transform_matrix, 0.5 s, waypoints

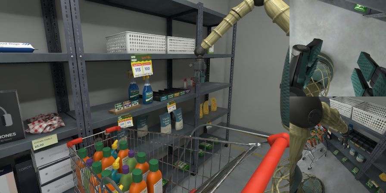R 737 -128 545, 0 0 -100, 0 -100 0, 60. Base. Camera 41 1061 709, 74 -64 -21, -66 -75 -4
matrix: 1.000 0.000 0.000 0.737 0.000 -1.000 0.002 -0.128 0.000 -0.002 -1.000 0.545; gripper: 0.060
base: 0.000 0.000 0.000

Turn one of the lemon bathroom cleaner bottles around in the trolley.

matrix: 1.000 0.000 0.000 0.737 0.000 -1.000 0.000 -0.128 0.000 0.000 -1.000 0.545
base: -0.140 -0.006 0.093
